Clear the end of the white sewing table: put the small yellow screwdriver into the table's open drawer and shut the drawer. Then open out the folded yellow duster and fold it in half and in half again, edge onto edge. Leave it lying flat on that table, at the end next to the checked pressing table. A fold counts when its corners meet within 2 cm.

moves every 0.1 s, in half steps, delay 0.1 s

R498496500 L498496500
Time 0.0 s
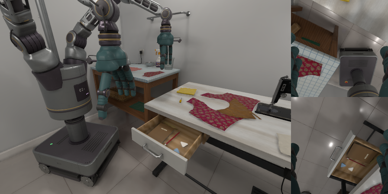C523 R466562387500600500526500596202t500381732i537616735m500616735r463616735e375410400 L539544525499600500474500404202t500620732i537383734m500383734r463383734e439416557

R498496500i500504499r500504499
Ri500517493r500517493
Ri500527487r500527487
Ri500531483r500531483
Ri500522486r500522486
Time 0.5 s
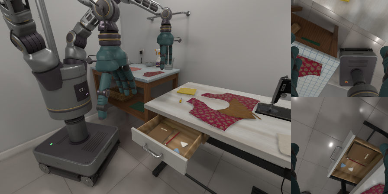C523 R466562387500600500526500596202t500381732i537643722m500616735r463643722e375410400 L539544525499600500474500404202t500620732i537383734m500383734r463383734e439416557

Ri500520485r500520485
Ri500513489r500513489
hold
Rt500501500i500503497r500503497 Lt500499500i500501500m500501500r500501500
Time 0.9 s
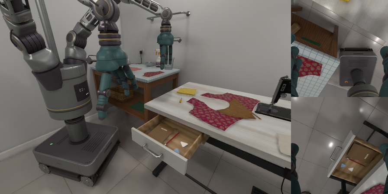C523 R466562387500600500527500596202t500380732i537663707m500616735r463663707e375410400 L539544525499600500474500404202t500620732i537383734m500383734r463383734e439416557

R506498507500504498500t500506500m500494500 L499498502500504500500t500494500i500506500m500506500r500506500
R517500518500512498500t500511500m500489500 L499498504500510500500t500488500i500512500m500512500r500512500
R533502533501522498500t500511500m500489500 L502498508500518500500t500489500i500512500m500512500r500512500
R551504545503530495500t500510499m500489499 L504498509500526500500t500491500i500511500m500511500r500511500
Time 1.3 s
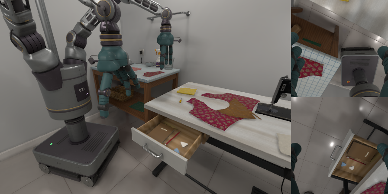C523 R470562390501600501534499594186t500391732i537664707m500605735r463664707e378410401 L539544526499600500467500406185t500609732i537395735m500395735r463395735e439416558

R559506551503536495500t500507499m500489499 L505498511500532500500t500493500i500511500m500511500r500511500
R562508556502536493500t500506500m500489500 L503498512500534500500t500494500i500511500m500511500r500511500
R564506556500536494500t500506500m500488500 L503498512500536500500t500494500i500511500m500511500r500511500
R562506556502538493500t500507500m500487500 L503498512500536500500t500493500i500511500m500511500r500511500
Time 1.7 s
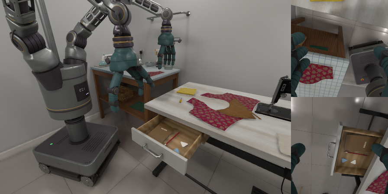C523 R485565402505600502561496579160t500400732i537664707m500589735r463664707e387413406 L540544528500600500442500419161t500600733i537411735m500411735r463411735e440417560

R562506554502538493500t500508500m500488500 L505498511500534500500t500492500i500504500m500504500r500504500
R561506552502536493500t500509500m500488500 L504498509500534500500t500491499i500504500m500504500r500504500
R562506554502536491500t500509500m500488500 L504496509500534500500t500490499i500503500m500503500r500503500
R562506554502536491500t500509500m500488500 L503496512500536500500t500500499i500502500m500502500r500502500
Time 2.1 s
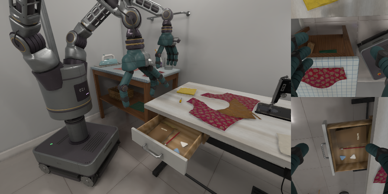C523 R496566412508600501579493561138t500409732i537664707m500575734r463664707e396416414 L542545530500600500425500434147t500590732i537416735m500416735r463416735e441418563

R562506556502536491500t500509500m500488500 L503496512500536500500t500492501i500507500m500507500r500507500
R562506556502536493500t500510500m500488500 L505498511500536500500t500498500i500501500m500501500r500501500
R562506554502536491500t500510500m500488500 L504498509500534500500t500494500i500502500m500502500r500502500
R562508554502536491500t500511500m500488500 L504498509500534500500t500499500i500498500m500498500r500498500
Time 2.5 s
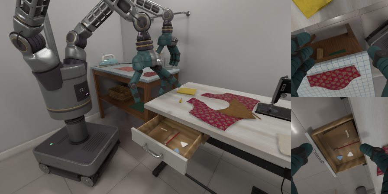C523 R510569423512599500592489537113t500419732i537664707m500561734r463664707e405419423 L543545532500600500410500456139t500586732i537419735m500419735r463419735e442420566

R562508554502536491500t500511500m500488500 L502498510500534500500t500499500
R564506556502538491500t500510500m500488493 L504498509500536500500
R562506554502538491500t500510499m500488485 L504498507500536500500
R562506554502536491500t500511499m500488478 L504498509502536500500
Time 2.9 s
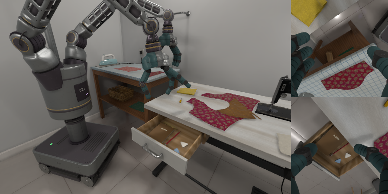C523 R523571434516599497598485510084t500431732i537664707m500544727r463664707e414424435 L544545534500600500402500481140t500586732i537418735m500418735r463418735e443421569

R562508554502536491500t500512500m500489484 L502496510502534500500
R562508554502536491500t500512500m500490491 L504496507500534500500
R561508552502536491500t500512498m500490498 L504496509500534500500
R563506552502536491500t500512490m500494499 L504498509500536500500
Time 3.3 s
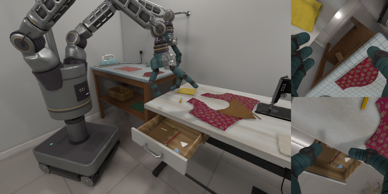C523 R536573445518598494597481482056t500445731i537664707m500530711r463664707e423431448 L546545536500600500400500507139t500586732i537418735m500418735r463418735e444423571

R565510553502532491500t500511485m500496500 L502498508502536500500
R566516557500526494500t500511480 L502498508502536500500
R568524557500516494500t500511485 L504496507500534500500
R571528560t500509491 L504496509500534500500
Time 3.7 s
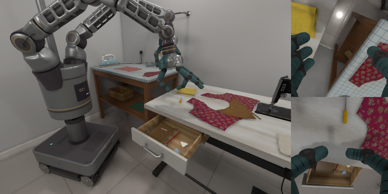C523 R552577458519598491590479462034t500463709i537664707m500526710r463664707e432444461 L547545538500600500407500536139t500586732i537418735m500418735r463418735e445424573

R562526548499500494500t500507497 L504498509500534500500e516524513
R544520536t500505500 L504496509502536500500e516524513
R526510520t500504501 L504496509502534500500
Rt500504501 L501494506500532500500
